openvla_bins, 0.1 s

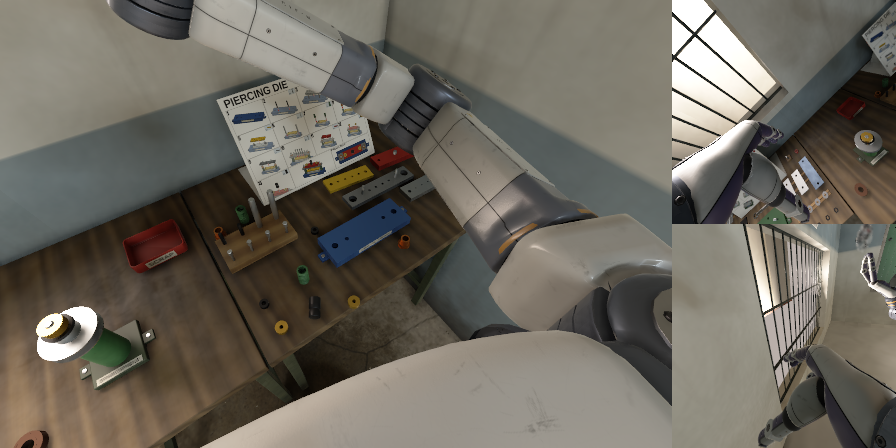R -325 -340 204, -40 -89 -21, -89 43 -15, 96, tips 15 -12 123, 23 106 124, 6 106 125, -10 40 66, -21 39 60. L -595 81 103, 0 60 80, 41 73 -55, 96, tips 15 12 123, 21 -106 124, 4 -106 125, -13 -107 122, -28 -104 102. Base. Head -24 53. Camera 1512, 0 -60 -80

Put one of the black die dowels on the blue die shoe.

126 145 170 84 138 122 255 128 128 128 128 128 128 128 128 128 128 128 128 128 128 128 128 128 128 128 128 128 255 128 128 128 128 128 128 128 128 128 128 128 128 128 128 128 128 128 128 128 128
